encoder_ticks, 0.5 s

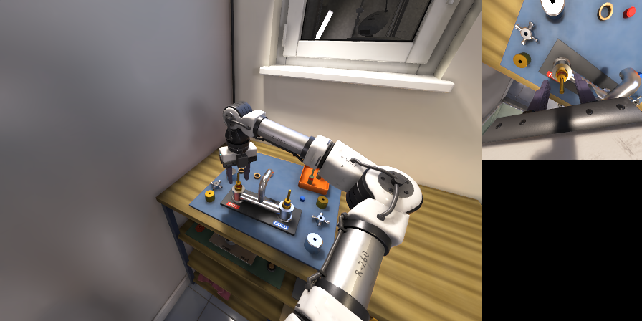R joints 35 102 -79 101 -76 99 -146, 712 146 120, 0 0 -100, 56 -83 0, 47. Torso joints 498. Base. Camera 255 22 527, 79 20 -58, 25 -97 0
2442,3207,1154,3192,1182,3170,387,47,498,0,0,2048

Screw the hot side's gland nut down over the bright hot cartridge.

2440,3216,1163,3185,1191,3178,385,51,498,0,0,2048
